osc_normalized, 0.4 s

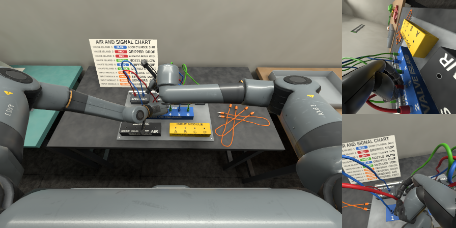R 575 107 222, -2 65 -76, 86 -37 -34, 0, tips 17 36 108, 24 52 110, 6 45 63, -14 43 56. L 557 57 83, 63 5 -77, -20 98 -10, 6, tips 12 -35 123, 24 -56 123, 6 -59 124, -16 -81 121. Base. Head 0 57. Camera 122 -1 713, 54 0 -84, 0 -100 0

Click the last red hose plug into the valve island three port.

[0.017, -0.013, -0.018, 0.000, 0.000, 0.000, 1.00, 0.000, 0.000, 0.000, 0.000, 0.000, 0.000, 0.000, 0.000, 0.000, 0.000, 0.000, 0.000, 0.002, -0.002, 0.003, 0.000, 0.000, 0.000, 1.00, 0.000, 0.000, 0.000, 0.000, 0.000, 0.000, 0.000, 0.000, 0.000, 0.000, 0.000, 0.000, 0.000, 0.000, 0.000, 0.000, 0.000]
